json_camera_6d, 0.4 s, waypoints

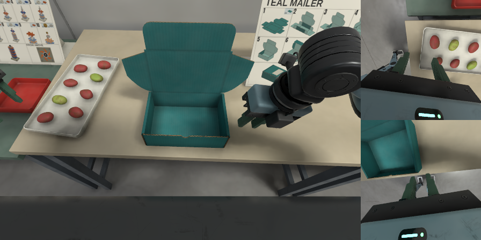R 169 6 423, -18 40 90, 98 8 16, 26. L -464 -32 456, 0 55 83, 27 -80 53, 58. Base. Camera 1297, 0 -54 -84
{"right": {"position": [0.169, 0.006, 0.423], "rotation": [0.014, -0.914, 0.406, 0.984, 0.084, 0.156], "gripper": 0.026}, "left": {"position": [-0.464, -0.032, 0.456], "rotation": [-0.962, -0.227, 0.148, 0.271, -0.802, 0.532], "gripper": 0.058}, "base": [0.000, 0.000, 0.000]}

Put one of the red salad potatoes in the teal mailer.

{"right": {"position": [0.169, 0.006, 0.423], "rotation": [0.014, -0.914, 0.406, 0.984, 0.085, 0.156], "gripper": 0.026}, "left": {"position": [-0.464, -0.032, 0.455], "rotation": [-0.962, -0.227, 0.148, 0.271, -0.803, 0.531], "gripper": 0.058}, "base": [0.002, 0.001, -0.010]}
